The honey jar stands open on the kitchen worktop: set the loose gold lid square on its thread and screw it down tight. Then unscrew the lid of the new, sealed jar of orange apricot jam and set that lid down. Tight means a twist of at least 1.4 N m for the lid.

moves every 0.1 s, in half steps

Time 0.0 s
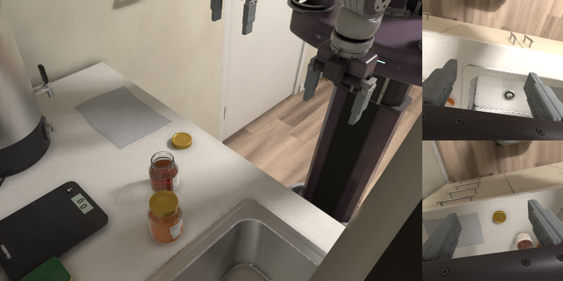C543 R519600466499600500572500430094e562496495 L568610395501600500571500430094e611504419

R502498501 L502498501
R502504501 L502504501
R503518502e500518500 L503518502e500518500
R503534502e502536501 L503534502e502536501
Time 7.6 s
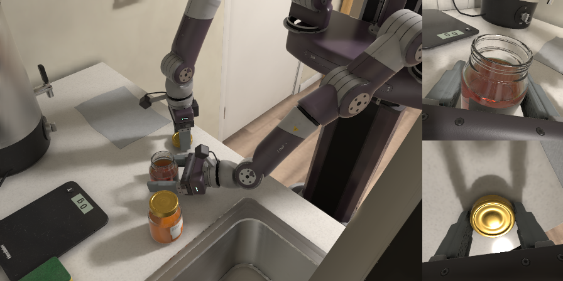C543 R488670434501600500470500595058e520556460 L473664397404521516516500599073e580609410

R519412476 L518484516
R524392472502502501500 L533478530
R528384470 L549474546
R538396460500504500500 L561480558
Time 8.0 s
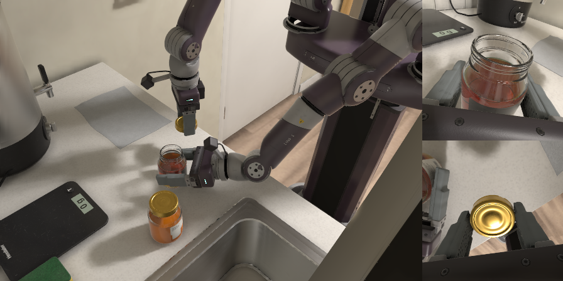C543 R492650429500600500470500595058e529542461 L480662403404521515516500599073e582601413

R548420445 L564490564
R551452440 L556500558
R545482445 L544508543
R530502462 L529510529
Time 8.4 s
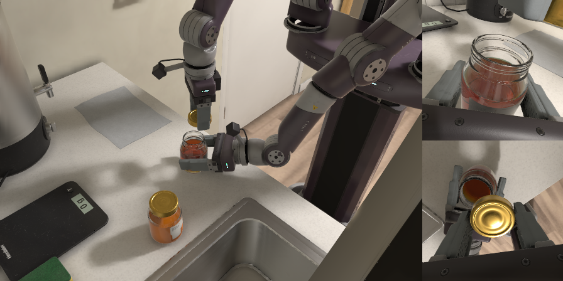C543 R501638417500600500472500596058e537538458 L492663414403521515516500599073e586594419

R515516483 L516510519
R507520497 L510506511
R503522502 L506500506
R503516502
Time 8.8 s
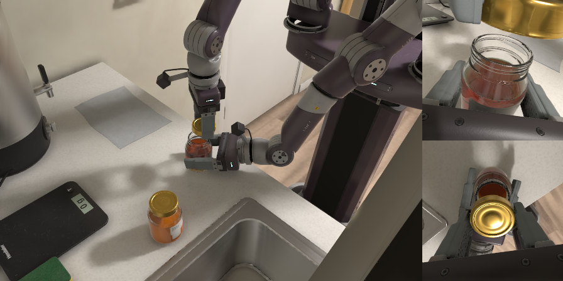C543 R503643415500600500472500596058e537540456 L494664417403521516516500599073e587595420

R502508501
hold
hold
hold
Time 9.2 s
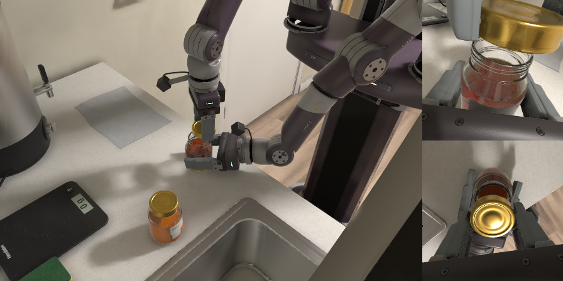C543 R503644415500600500472500596058e536541455 L494664417403521516516500599073e587595420

R497502501
R490506501
R487510502
R490512501
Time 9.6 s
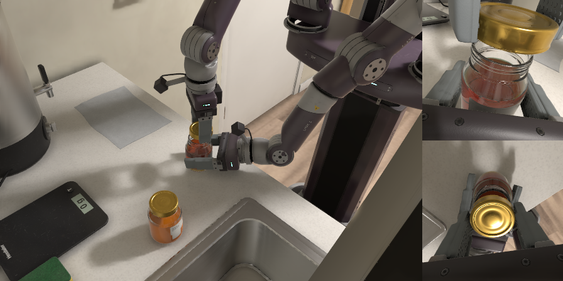C543 R501645415500600500472500596058e535543455 L494664417404521516516500599073e587595420

R495514501
R499512502
R502510501
R503510499
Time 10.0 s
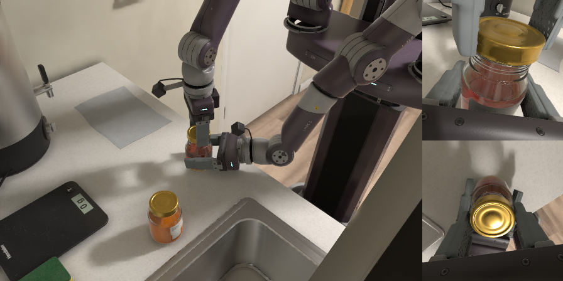C543 R500648415500600500472500596058e534545454 L494664417403521516516500599073e587595420

hold
hold
hold
R503504502
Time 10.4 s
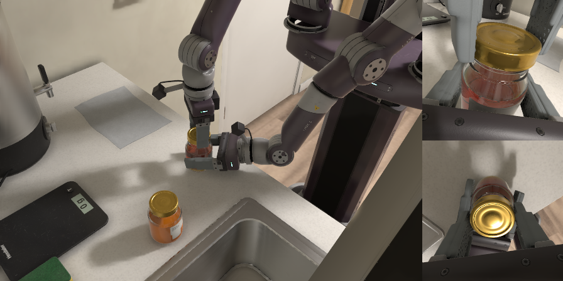C543 R500649415500600500472500596058e533545454 L494664417403521516516500599073e587595420

R503510502500506500500
R502508501500528500500
R502502501500554500500
R503502502502578501500
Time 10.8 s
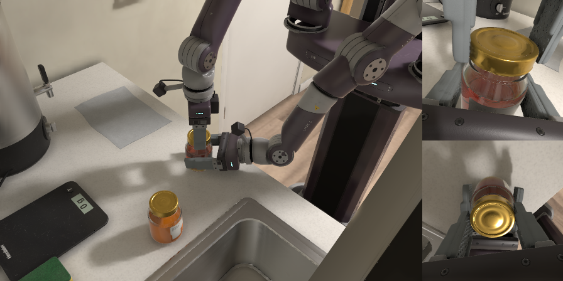C543 R500651415500600499498501600058e533546454 L494664417404521516516500599073e587595420

R503502502502596501500
R502502501502602501500
R502502501503604499500
R502502501503604499500
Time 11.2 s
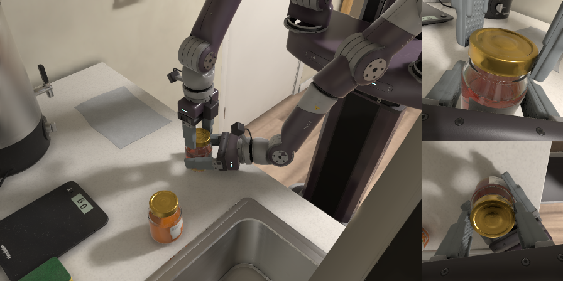C543 R500651415500600499566501575058e533546454 L494664417404521516516499599073e587595420

R503502502503604499500
R503502502503604499500
R504502500504604500500
R503502499504604500500
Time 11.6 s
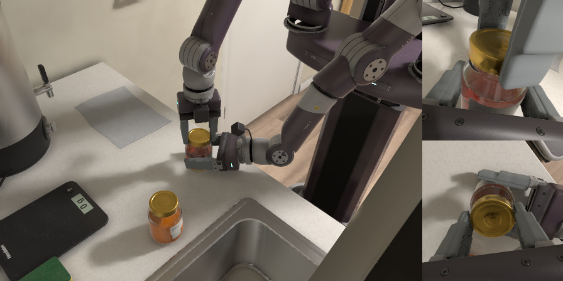C543 R500651414499600499600501510058e533546454 L494664417404521516516499599073e587595419

R502502501503604499500
R502502501501604498500
R502502501501606498500 L503500502497500501500
R502502501504604498500
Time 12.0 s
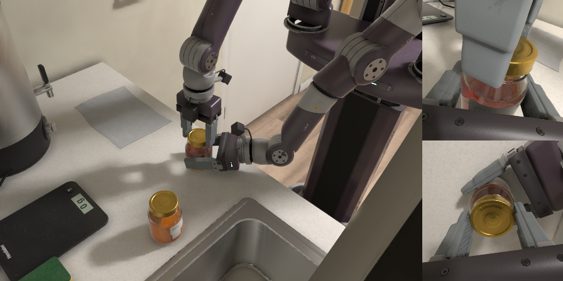C543 R500651415499600499579500439058e533546454 L494664417404521516516499599073e587595419

R503502499504604498500
R502502501501604498500
R502502501501604498500
R502502501501604498500
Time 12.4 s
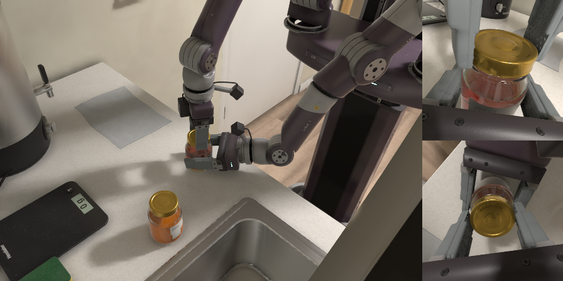C543 R499651415499600500517500401058e533546454 L494664417404521516516499599073e587595419

R502502501501604498500
R502502501501604498500
R502502501501604498500
R502502501501604498500
